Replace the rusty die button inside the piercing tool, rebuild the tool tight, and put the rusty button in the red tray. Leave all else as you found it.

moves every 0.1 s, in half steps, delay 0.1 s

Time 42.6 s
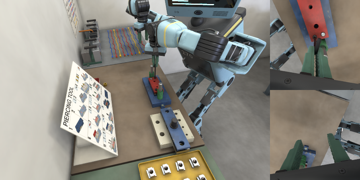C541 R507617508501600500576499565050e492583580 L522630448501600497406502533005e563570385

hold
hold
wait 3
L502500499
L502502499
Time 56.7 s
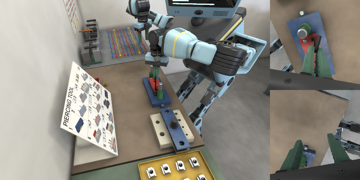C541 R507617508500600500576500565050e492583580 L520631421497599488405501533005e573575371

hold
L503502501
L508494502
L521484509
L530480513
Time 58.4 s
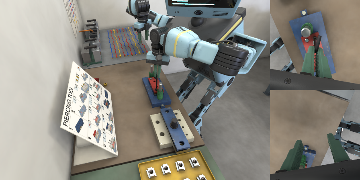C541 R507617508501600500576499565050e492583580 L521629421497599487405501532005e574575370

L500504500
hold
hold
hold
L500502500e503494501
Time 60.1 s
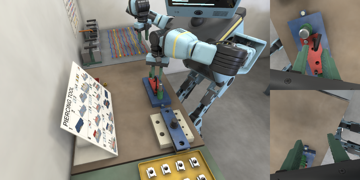C541 R507617508501600500576499565050e492583580 L521632421497599487405501532041e574575371

hold
hold
L501500490505494497500
L505496477517484493500
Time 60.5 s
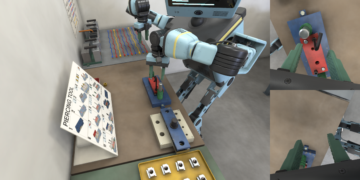C541 R507617508501600500576499565050e492583580 L521632421497599489405501530050e574575370

L509496467518478492500
L512498468510478497500
L514500476503478501500
L516500487500478500500
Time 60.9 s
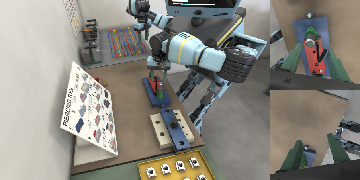C541 R507617508501600500576499565050e492583580 L523631414501600497401501514050e580578364

L518500495500476500500
L518500499500476500500
L520500498500482500500
L520500498
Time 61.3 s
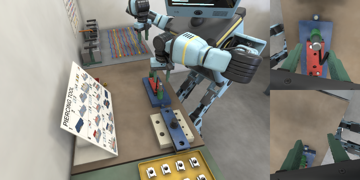C541 R507617508501600500576499565050e492583580 L527631414501600497400501498050e583577362

L515500498
hold
hold
hold
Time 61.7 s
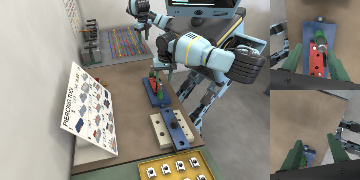C541 R507617508501600500576499565050e492583580 L529631413501600497400501498050e584577362

L516500512e504490503
L528500526e503486505
L526500543
L511500553
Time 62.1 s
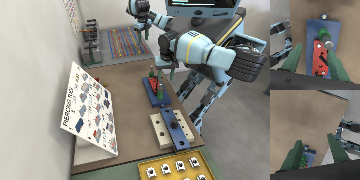C541 R507617508501600500576499565050e492583580 L533631419501600497400500498050e584575363

L482500551
L458500535501500497500
L447500504
L453500473
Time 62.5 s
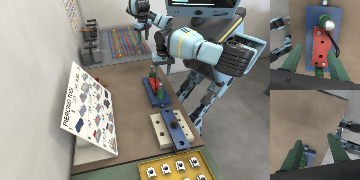C541 R507617508501600500576499565050e492583580 L526631425502600497400502497050e576575369

L476500452e516504484
L504500445499500503500
L532498459
L552500483
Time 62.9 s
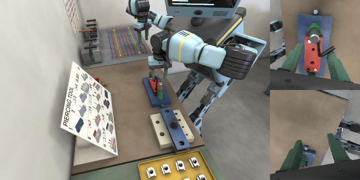C541 R507617508501600500576499565050e492583580 L526631416501600497400501497050e581576364

L550500516
L537500541
L506500552
L477500549
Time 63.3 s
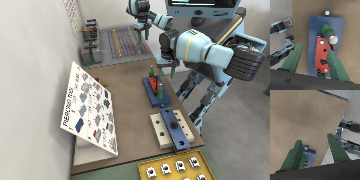C541 R507617508501600500576499565050e492583580 L533631422500600496400500497050e581574365

L454500525e464496529
L446500498502500499500e474504519
L459500468e496508500
L481500449
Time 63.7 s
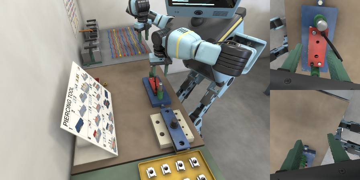C541 R507617508501600500576499565050e492583580 L524631423502600497400502497050e576575369

L512498448
L539500463
L551500493
L549500523
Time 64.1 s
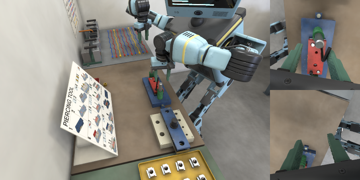C541 R507617508501600500576499565050e492583580 L530631416501600498400501497050e584576363

L528500546
L499500556e468484529
L469500542e457488538
L449500519
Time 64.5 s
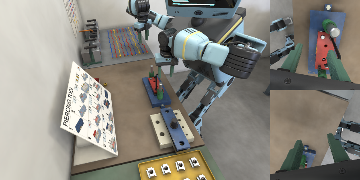C541 R507617508501600500576499565050e492583580 L530631425501600497400501497050e579573367

L449500487
L463500461
L492500448
L519500448
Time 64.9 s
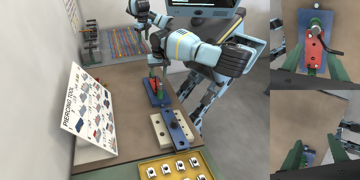C541 R507617508501600500576499565050e492583580 L523631419502600497400502497050e578576367

L545500473
L554500502e535490481
L542498531
L521498550
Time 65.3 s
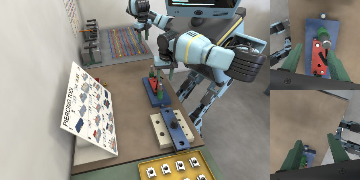C541 R507617508501600500576499565050e492583580 L532631418501600497400501497050e584575363

L488500552
L462500539
L450500509
L450500480
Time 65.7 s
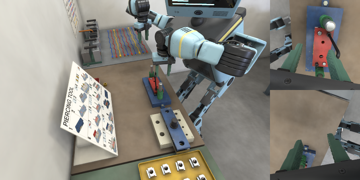C541 R507617508501600500576499565050e492583580 L527631425502600497400501497049e576574369

L470500455
L499500444e530500476
L529500454e543498470
L550500479
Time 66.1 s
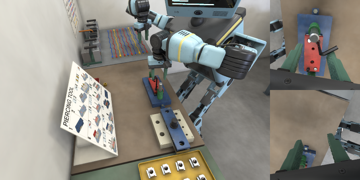C541 R507617508501600500576499565050e492583580 L527631415501600498400501497050e581575364

L551500510
L539500538
L511500553
L481500552
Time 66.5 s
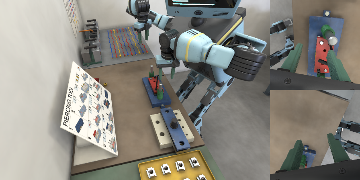C541 R507617508501600500576499565050e492583580 L533631422501600497400501497050e582574364

L457500530
L446500502e471500523
L457500471
L476498452
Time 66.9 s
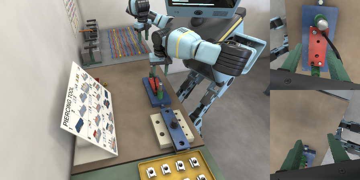C541 R507617508501600500576499565050e492583580 L524631423502600497400501497050e576574369

L500500450
L518500463
L526500477
L519500489
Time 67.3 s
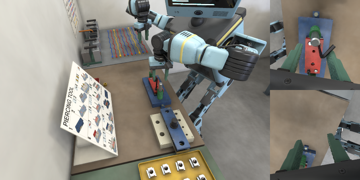C541 R507617508501600500576499565050e492583580 L526631415501600497400501497050e582576364

L497500504
L475500514
L466500526
L470500533
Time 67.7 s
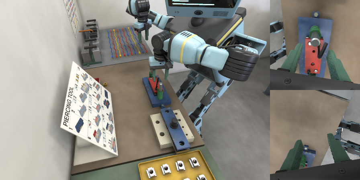C541 R507617508501600500576499565050e492583580 L523631417501600497400501497050e578576366

L483500523
hold
hold
hold
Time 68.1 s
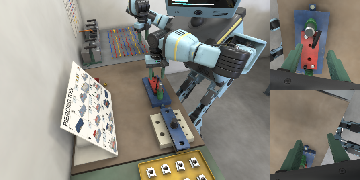C541 R507617508501600500576499565050e492583580 L520631420501600497400501497050e575576368

L500500500500506500500e503494501
L501502497500514500500
L500502496500516500500
L499502494501516497500
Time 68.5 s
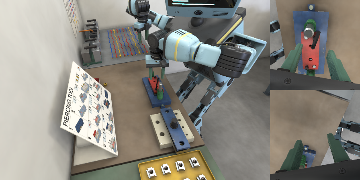C541 R507617508501600500576499565050e492583580 L521631420501600497400501505050e576576368

hold
hold
hold
L501500502500500500460
L500500500500500500460
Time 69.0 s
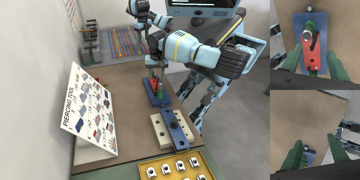C541 R507617508501600500576499565050e492583580 L520631419503600498400503509050e575576368

L500500500500500500460
L500500500500500500471
hold
hold
